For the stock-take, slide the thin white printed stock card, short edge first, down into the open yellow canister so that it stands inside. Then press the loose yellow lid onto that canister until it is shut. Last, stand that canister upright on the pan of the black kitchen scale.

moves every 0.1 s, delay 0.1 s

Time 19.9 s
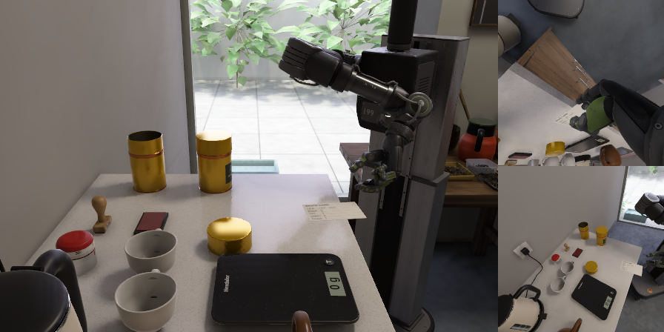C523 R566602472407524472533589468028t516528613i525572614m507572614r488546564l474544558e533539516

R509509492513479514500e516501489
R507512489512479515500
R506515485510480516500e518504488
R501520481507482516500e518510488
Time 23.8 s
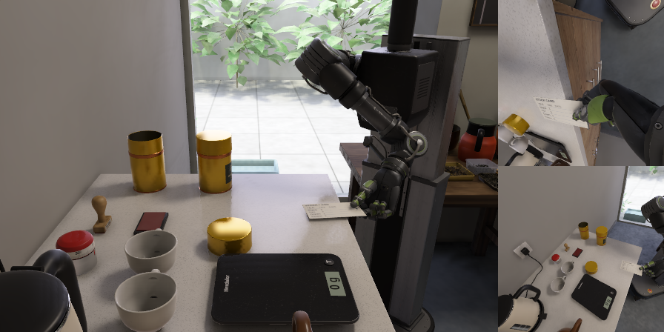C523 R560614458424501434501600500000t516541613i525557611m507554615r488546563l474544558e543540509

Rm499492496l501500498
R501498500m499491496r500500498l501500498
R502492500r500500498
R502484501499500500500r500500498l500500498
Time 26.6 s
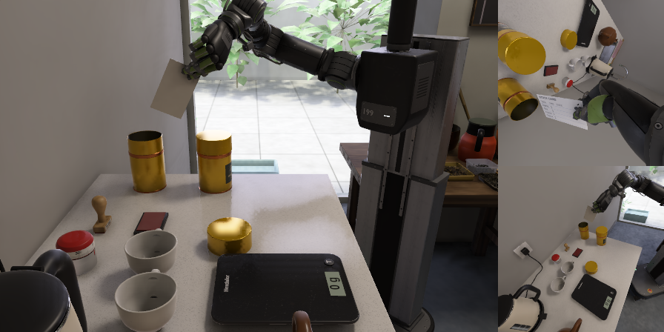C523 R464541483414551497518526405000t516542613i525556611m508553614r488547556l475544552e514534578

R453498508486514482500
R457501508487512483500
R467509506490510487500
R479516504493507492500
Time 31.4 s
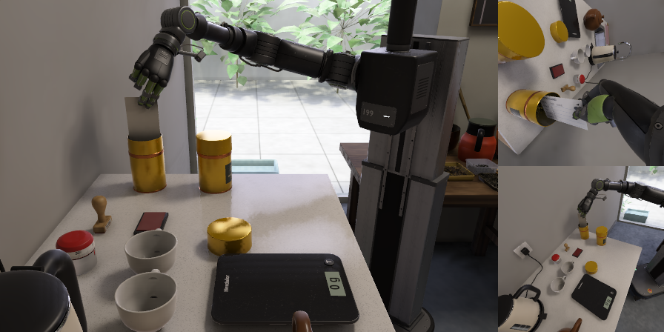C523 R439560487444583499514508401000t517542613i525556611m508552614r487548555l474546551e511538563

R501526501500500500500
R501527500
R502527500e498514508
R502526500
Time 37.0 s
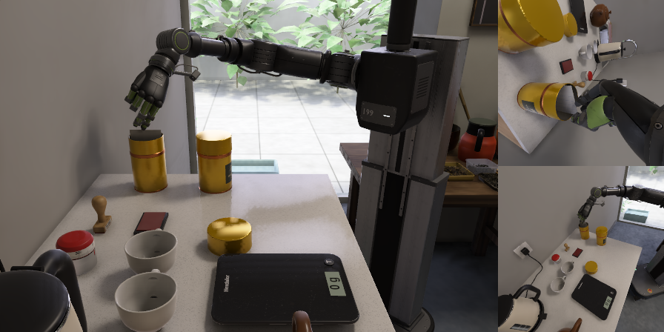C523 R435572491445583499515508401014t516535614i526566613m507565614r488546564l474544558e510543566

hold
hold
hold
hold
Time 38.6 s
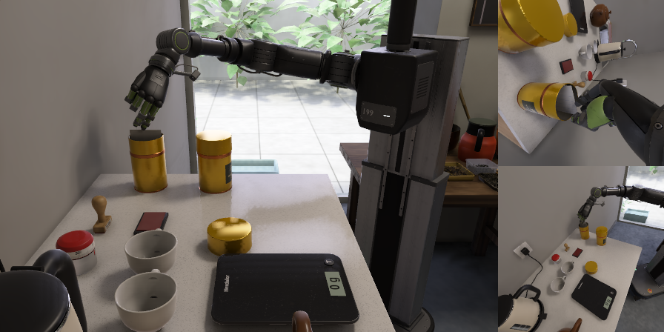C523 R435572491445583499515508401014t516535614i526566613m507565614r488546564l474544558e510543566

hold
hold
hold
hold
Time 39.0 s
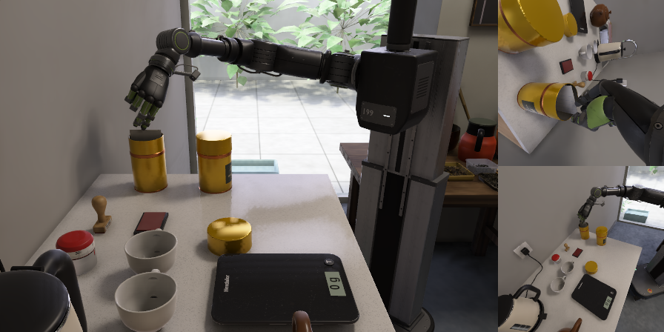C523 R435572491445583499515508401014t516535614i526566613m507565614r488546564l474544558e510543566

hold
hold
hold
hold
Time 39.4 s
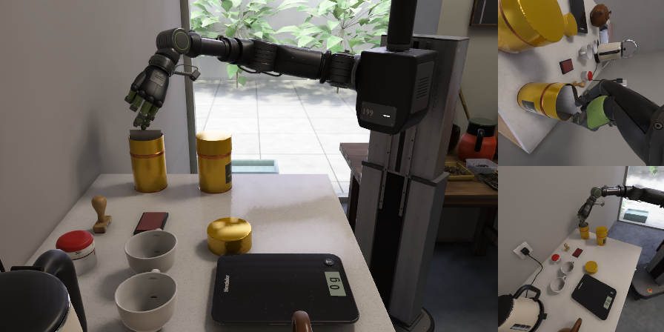C523 R435572491445583499515508401014t516535614i526566613m507565614r488546564l474544558e510543566

hold
hold
hold
hold
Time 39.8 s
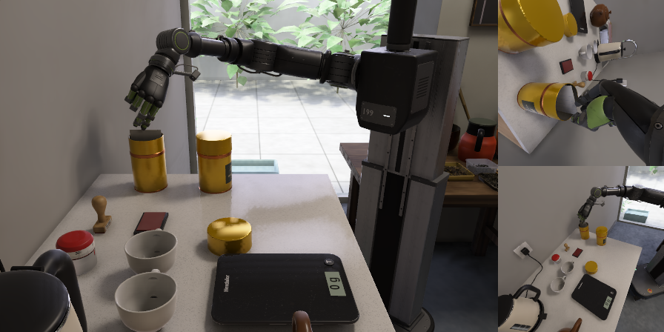C523 R435572491445583499515508401014t516535614i526566613m507565614r488546564l474544558e510543566

hold
hold
hold
R502498500
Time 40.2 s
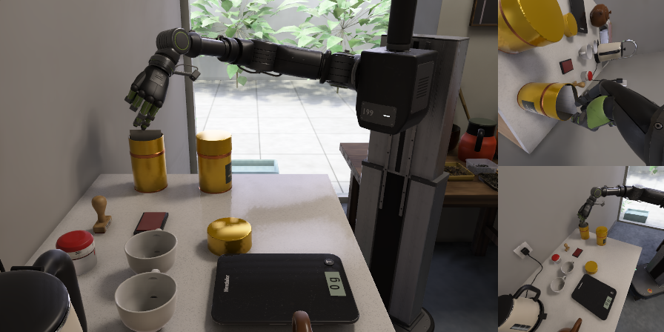C523 R435572491445583499515508401014t516535614i526566613m507565614r488546564l474544558e510543566

R503497499
R504499499
R503502499
R502504500
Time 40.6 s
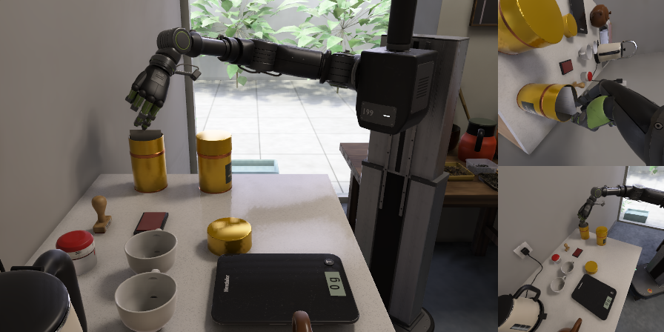C523 R436572491445583499515508401014t516535614i526566613m507565614r488546564l474544558e510543566

R501505500
R501505501
R501505501
R501505500
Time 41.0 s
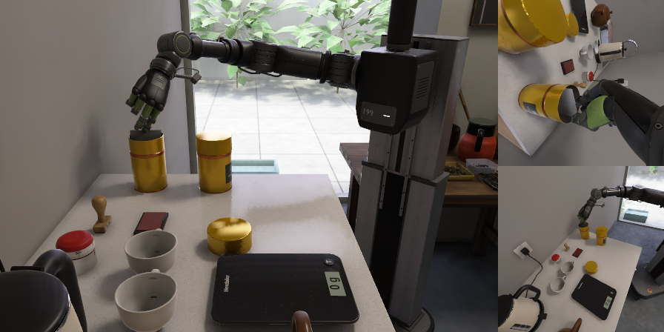C523 R435574491445583499515508401014t516535614i526566613m507565614r488546564l474544558e510544566

R501505500
R502504500
R502504501
R502504501
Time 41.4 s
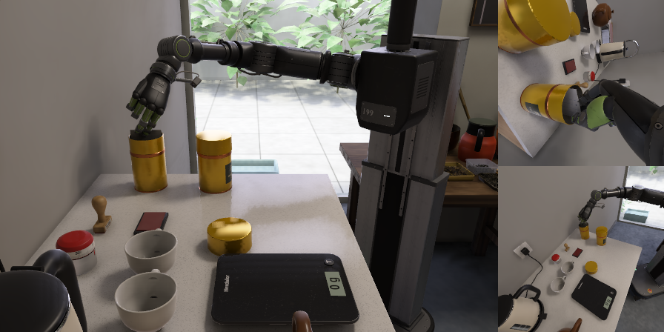C523 R435576491445583499515508401015t516535614i526566613m507565614r488546564l474544558e510545567

R501503500
R501501500
R501498500i500499500
R502495500
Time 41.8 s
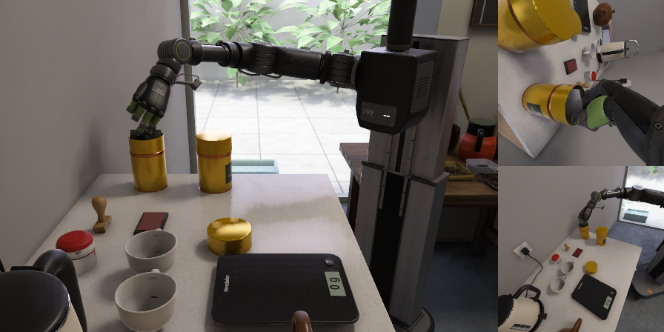C523 R435578491445583499515508401015t516535614i526566613m507565614r488546564l474544558e510545567

R502493500
R502492500
R501492500
R502493500
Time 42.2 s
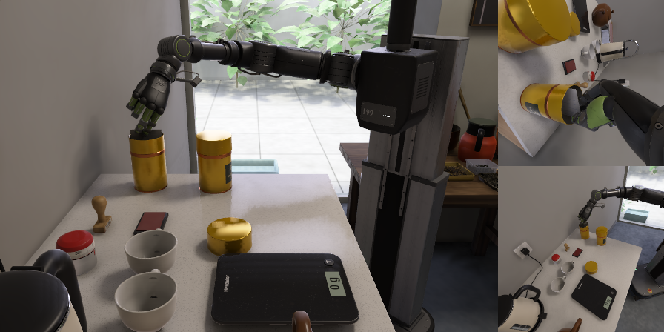C523 R435575491445583499515508401014t516535614i526565613m507565614r488546564l474544558e510544567

R502493500
R502493501
R501492500
R501492500
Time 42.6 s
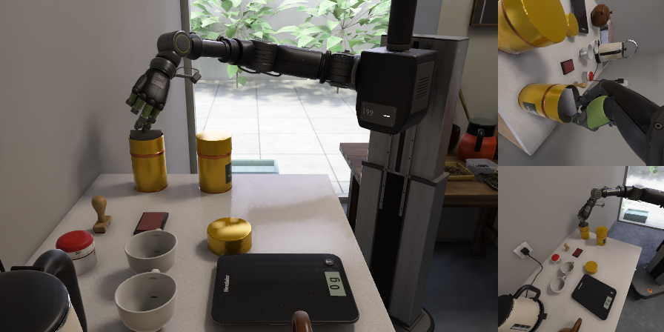C523 R435573491445583499515508401014t516535614i526565613m507565614r488546564l474544558e510544567

R502493500
R502493500
R502493500
R501493500
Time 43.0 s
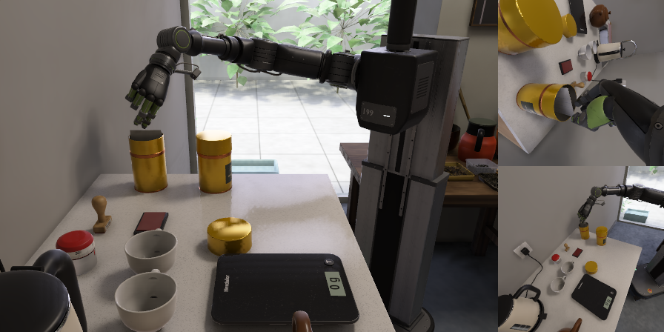C523 R435570491445583499515508401014t516535614i526565613m507565614r488546564l474544558e510543566

R502493500
R502492500
R502493500
R501495500
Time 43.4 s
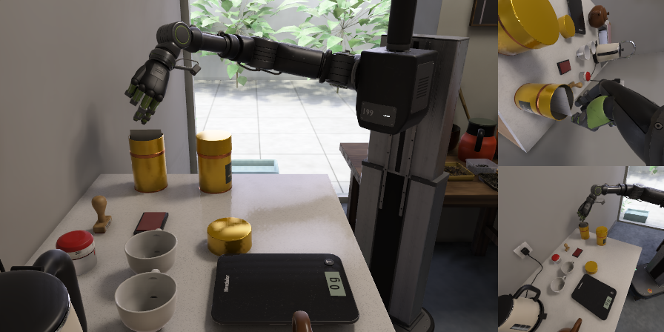C523 R435568491445583499515508401014t516535614i526565613m507565614r488546564l474544558e510542565

hold
hold
hold
hold
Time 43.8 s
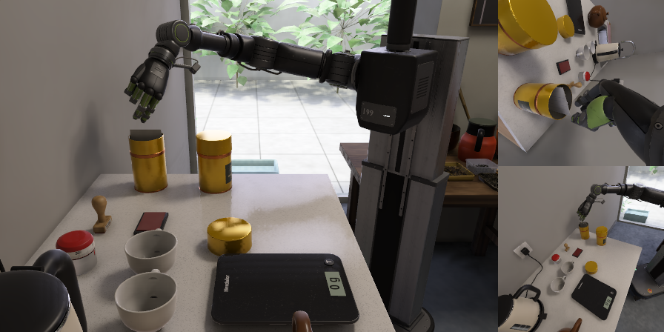C523 R435567491445583499515508401014t516535614i526565613m507565614r488546564l474544558e510541565

hold
R502499500
hold
hold
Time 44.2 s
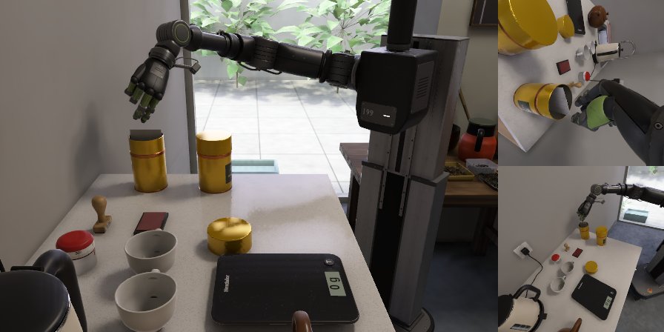C523 R435567491445583499515508401014t516535614i526565613m507565614r488546564l474544558e510541565

hold
hold
hold
hold
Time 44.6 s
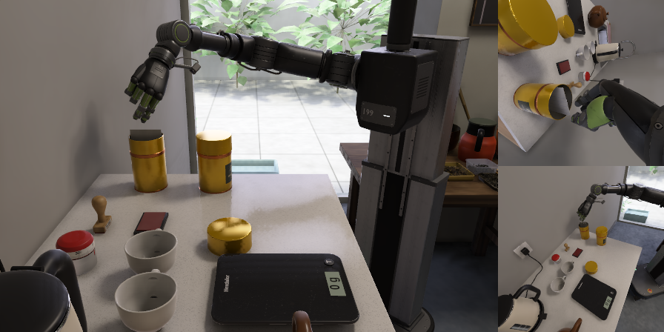C523 R435567491445583499515508401014t516535614i526565613m507565614r488546564l474544558e510541565

hold
hold
hold
hold
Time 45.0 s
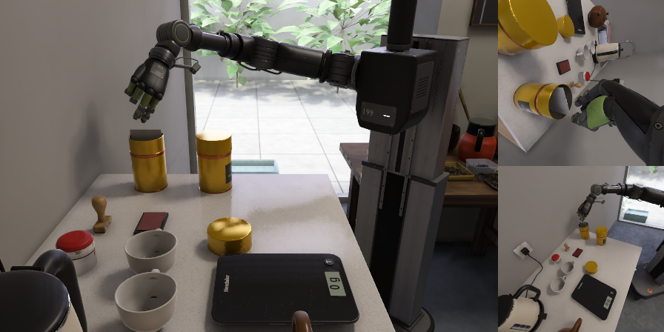C523 R435567491445583499515508401014t516535614i526565613m507565614r488546564l474544558e510541565

hold
hold
hold
hold
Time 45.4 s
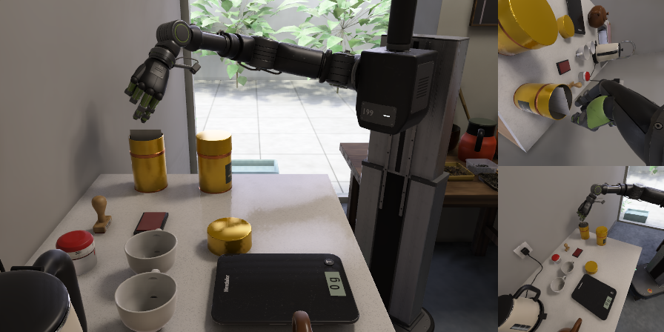C523 R435567491445583499515508401014t516535614i526565613m507565614r488546564l474544558e510541565

hold
hold
hold
hold
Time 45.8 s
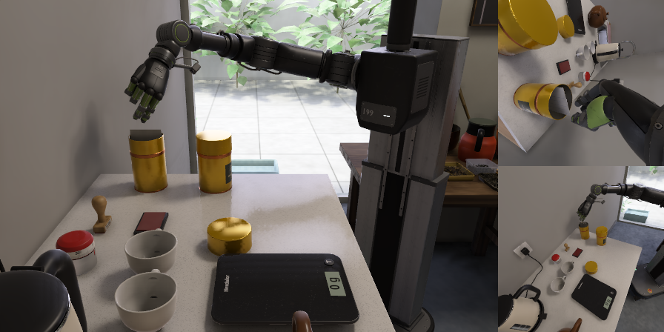C523 R435567491445583499515508401014t516535614i526565613m507565614r488546564l474544558e510541565

hold
hold
hold
hold
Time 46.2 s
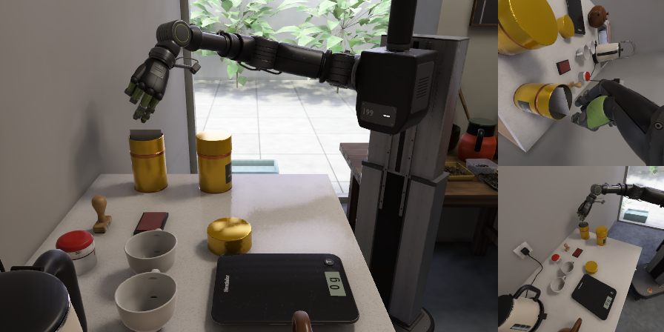C523 R435567491445583499515508401014t516535614i526565613m507565614r488546564l474544558e510541565

hold
hold
hold
hold
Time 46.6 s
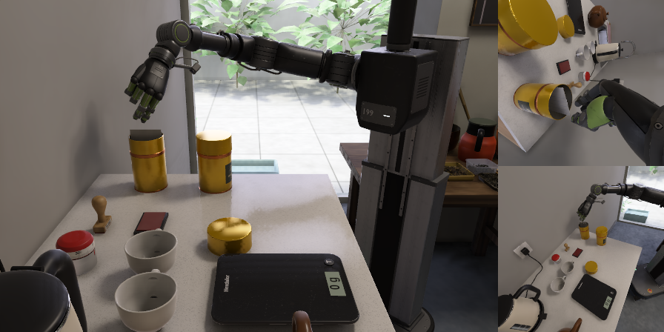C523 R435567491445583499515508401014t516535614i526565613m507565614r488546564l474544558e510541565

hold
hold
hold
hold
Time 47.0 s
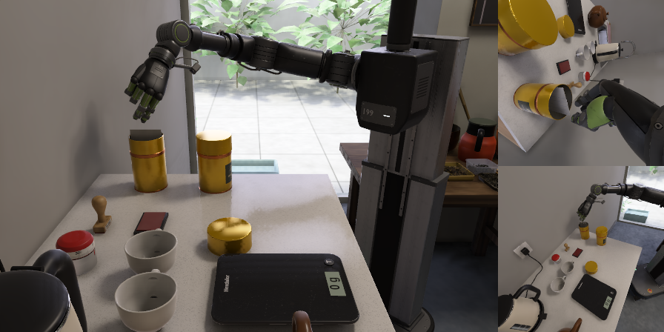C523 R435567491445583499515508401014t516535614i526565613m507565614r488546564l474544558e510541565

hold
hold
hold
hold
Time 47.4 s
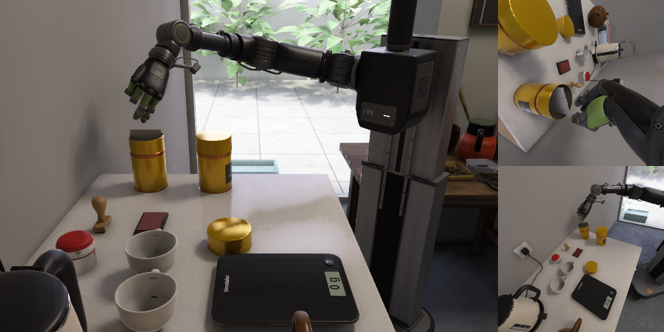C523 R435567491445583499515508401014t516535614i526565613m507565614r488546564l474544558e510541565

hold
hold
hold
R502499499500500499500
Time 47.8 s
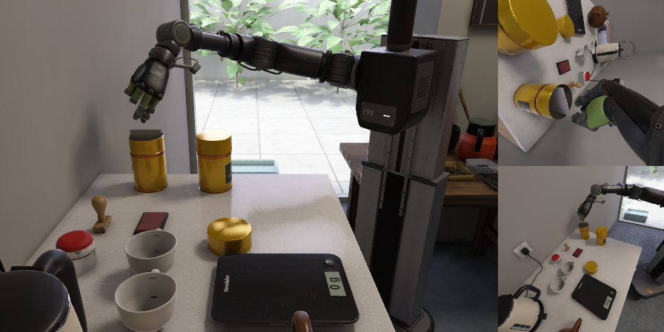C523 R435567491445583499515508401014t516535614i526565613m507565614r488546564l474544558e510541565

R502501498500502497500
R503502497499503494500
R504503497499504493500
R504503497499504493500
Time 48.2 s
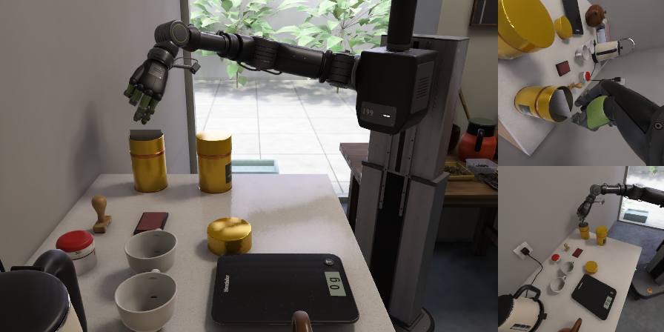C523 R436568490450586499512507401014t516535614i526565613m507565614r488546564l474544558e510541563

R504503497499504493500
R503503497499504493500
R503503497499504493500
R503503497499504493500
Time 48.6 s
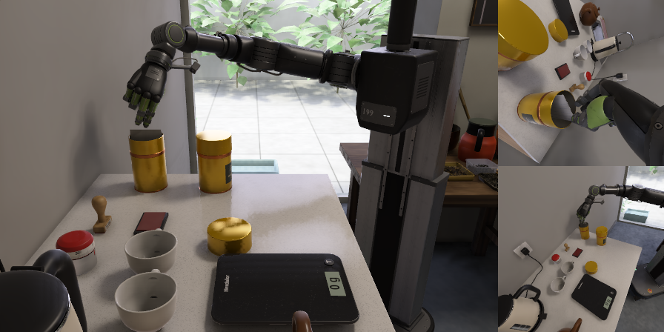C523 R437570489459591501507504400014t516535614i526565613m507565614r488546564l474544558e511541559

R503503498499504494500
R503504498
R502504500500501499500
R501504501
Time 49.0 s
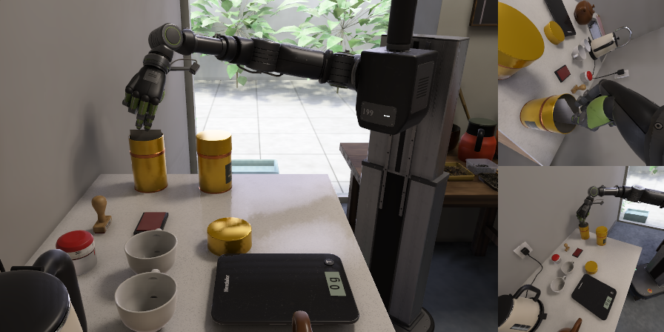C523 R438572488465594501503503400014t516535614i526565613m507565614r488546564l474544558e511542556

R501504500
R502505500
R502505500
R502505500
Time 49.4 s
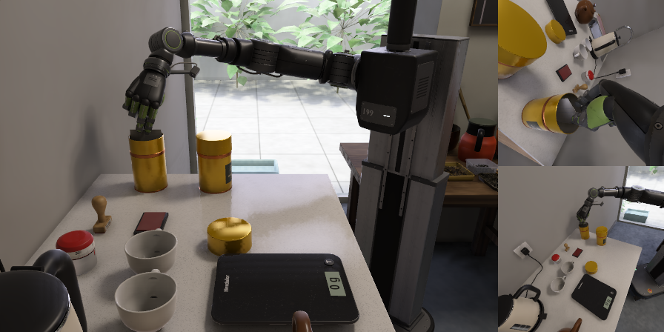C523 R438574488466594502503503400014t516535614i526565613m507565614r488546564l474544558e510542557

R501505500e499506500
R501505500
R502503500
R502501500
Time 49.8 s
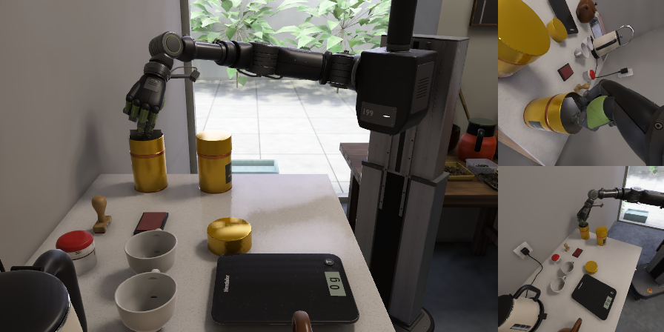C523 R437577488466594502503503400014t516535614i526565613m507565614r488546564l474544558e510544557

hold
hold
Rt500505500i500496499m500496500
Rt500506500i500495499m500495500
